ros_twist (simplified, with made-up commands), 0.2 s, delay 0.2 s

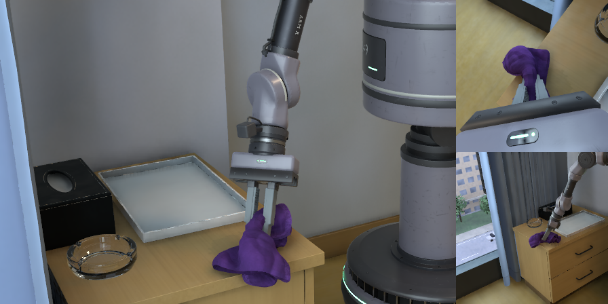R 501 417 565, 23 45 -86, 89 -45 0, 16. Camera 701 1573 1136, -13 -93 -33, -99 15 -5

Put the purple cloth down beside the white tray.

twist: {linear: {x: 0.023, y: 0.050, z: 0.003}, angular: {x: 0.00, y: 0.00, z: 0.00}}
gripper: {position: 0.008}
